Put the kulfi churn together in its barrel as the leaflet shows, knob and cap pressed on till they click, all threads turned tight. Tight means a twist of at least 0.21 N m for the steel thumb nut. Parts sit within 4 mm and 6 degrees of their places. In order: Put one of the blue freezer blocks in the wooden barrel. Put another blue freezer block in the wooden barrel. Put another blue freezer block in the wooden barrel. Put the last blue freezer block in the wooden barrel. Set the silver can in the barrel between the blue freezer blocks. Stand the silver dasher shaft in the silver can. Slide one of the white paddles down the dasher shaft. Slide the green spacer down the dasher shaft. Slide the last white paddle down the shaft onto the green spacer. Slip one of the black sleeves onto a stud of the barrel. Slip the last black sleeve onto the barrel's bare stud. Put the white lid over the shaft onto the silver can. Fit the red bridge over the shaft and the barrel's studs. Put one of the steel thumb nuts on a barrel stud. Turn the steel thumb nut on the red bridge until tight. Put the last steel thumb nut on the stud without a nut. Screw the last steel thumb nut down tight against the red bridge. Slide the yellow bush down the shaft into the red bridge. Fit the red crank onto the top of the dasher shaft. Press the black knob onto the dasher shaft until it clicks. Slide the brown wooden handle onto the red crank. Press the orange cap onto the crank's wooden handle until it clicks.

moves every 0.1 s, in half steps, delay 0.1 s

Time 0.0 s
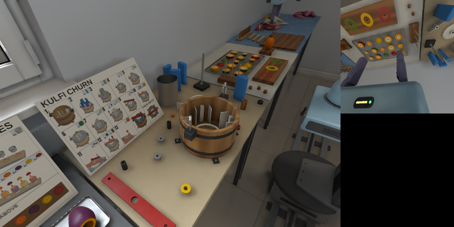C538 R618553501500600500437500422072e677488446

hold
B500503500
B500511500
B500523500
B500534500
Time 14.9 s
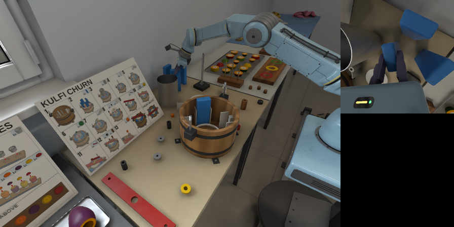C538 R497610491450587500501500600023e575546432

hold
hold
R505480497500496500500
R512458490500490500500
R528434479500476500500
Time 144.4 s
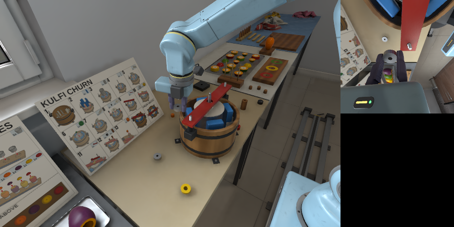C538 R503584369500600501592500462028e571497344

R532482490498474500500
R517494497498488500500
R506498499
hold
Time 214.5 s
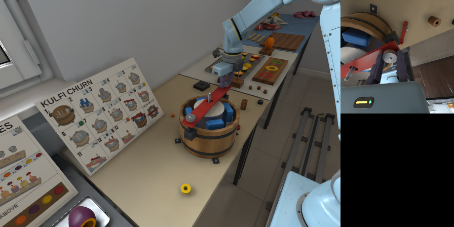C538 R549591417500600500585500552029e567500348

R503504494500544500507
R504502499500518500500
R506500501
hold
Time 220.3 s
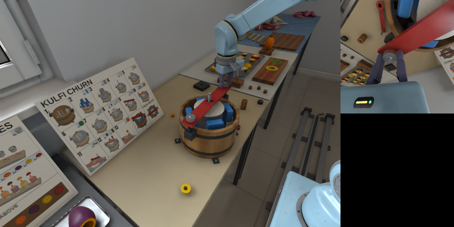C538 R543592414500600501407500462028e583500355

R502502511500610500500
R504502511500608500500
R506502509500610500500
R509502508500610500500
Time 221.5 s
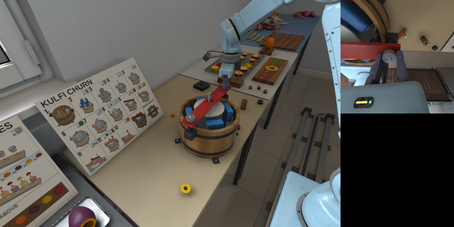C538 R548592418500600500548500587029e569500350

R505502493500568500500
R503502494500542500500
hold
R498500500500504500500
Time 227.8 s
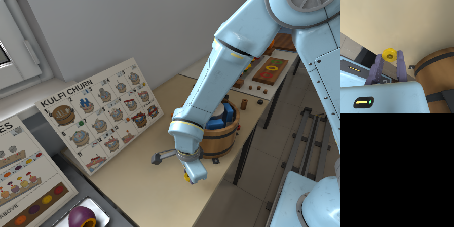C538 R503624342500600500463500593030e543502328

R543418545
R541416544
R540418546
R540420548
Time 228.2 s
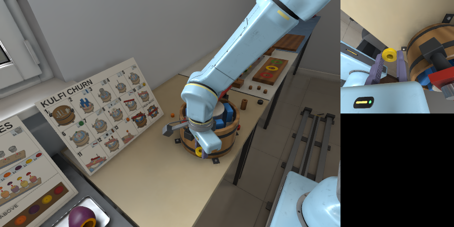C538 R513606351500600500463500593030e561493327

R537422550
R536422556
R533426563
R527436572
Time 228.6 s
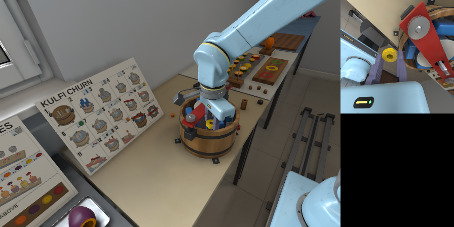C538 R521588362500600500463500593030e574489321

R517450583
R506464589
R497478591
R494488584
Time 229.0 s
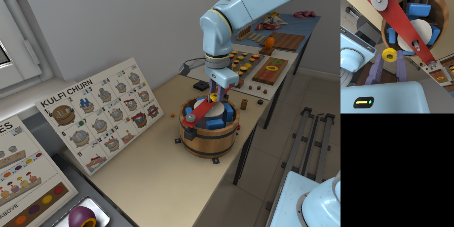C538 R525576380500600500463500593030e575489325

R496492562
R501494539
R503496519
hold
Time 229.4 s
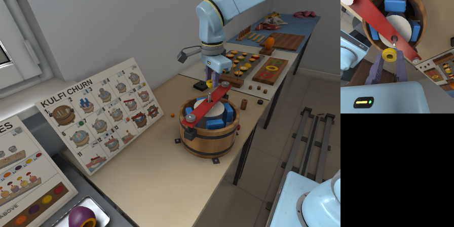C538 R525574393500600500463500593030e571492333

hold
hold
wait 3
R498516500500500502500
R498532502
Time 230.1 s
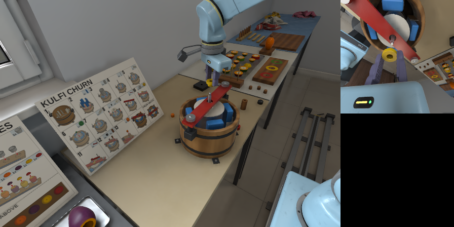C538 R525574394500600500463500593030e571493334

R500538502500500502500
R500534500
R500526500500502502500
R500520500
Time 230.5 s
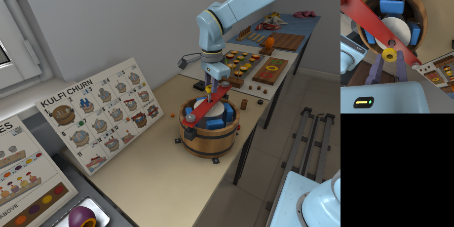C538 R525581394499600500464500593030e570494336

R502516500
R502514500
R502516500
R500518500
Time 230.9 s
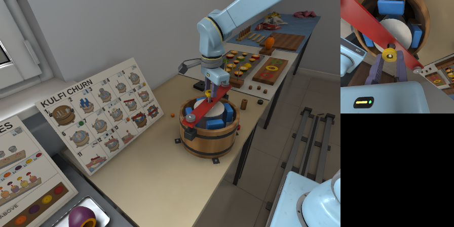C538 R525585394498600500464500593030e569494337

R500512500
hold
hold
hold
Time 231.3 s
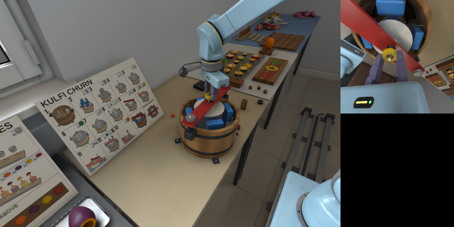C538 R525587394498600500464500593030e568495338

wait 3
R500506500
R500514500
R500516500
R500512500
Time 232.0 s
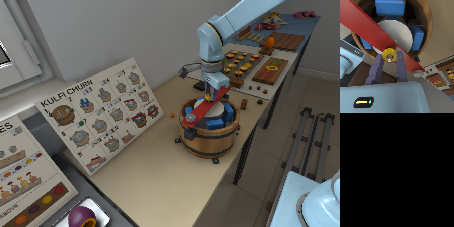C538 R525589395498600500464500593030e568495339

R500506500
R500504500
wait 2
R500500500
R500498500
R502496500
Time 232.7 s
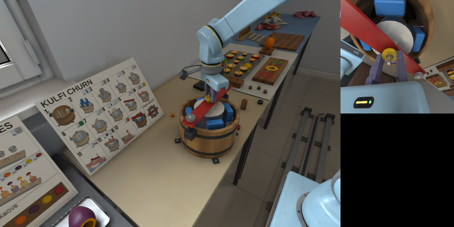C538 R525590395498600500464500593030e568495339

R502498500
R502504500
R500510500
hold
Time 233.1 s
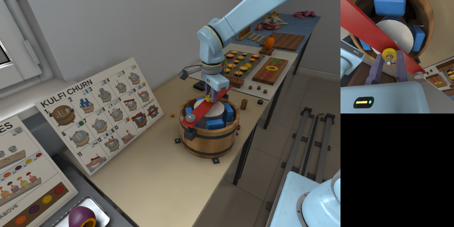C538 R526590395498600500464500593030e568495339

hold
hold
R500504500e505502505
R500508500500498500510e505502507
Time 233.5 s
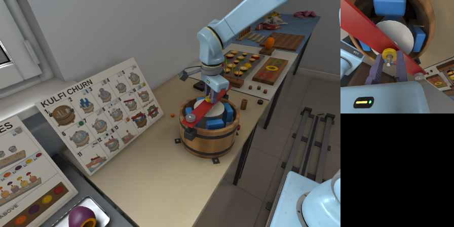C538 R525591395498600500464500593030e567496339

R500508500500498500508
hold
R500500500
hold
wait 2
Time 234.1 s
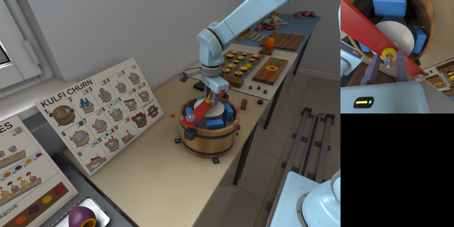C538 R525592395498600500464500593038e568496340

R500482502
R499464504
R500450502
R504444501500498500500
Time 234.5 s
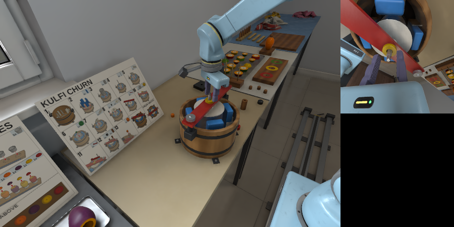C538 R525587395498600500464500593038e569495339

R519444497502480498500
R536448494503460496500
R548468495503442494500
R555492498503432494500
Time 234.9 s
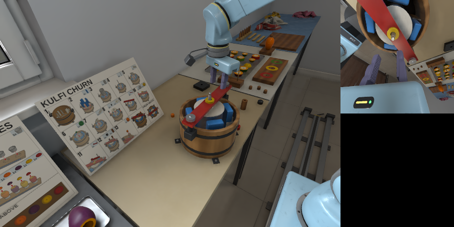C538 R531575394500600501445499584038e574492333

R558510503505426495500
R560520503505426495500
R556526504505428497500
R554530506507428497500
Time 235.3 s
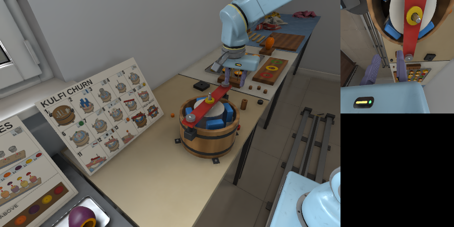C538 R544578395502600505409499542038e579490330

R548534505508428500500
R544540504508426500500
R540546505506428499500
R534552504506428501500
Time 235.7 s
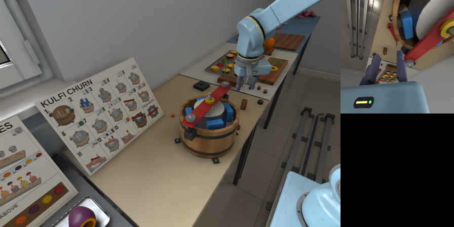C538 R554586396498599511401499488038e584489329

R526554503508426501500
R524556502507426503500e524510535
R520558502506428503500e532514547
R520558502505428505500
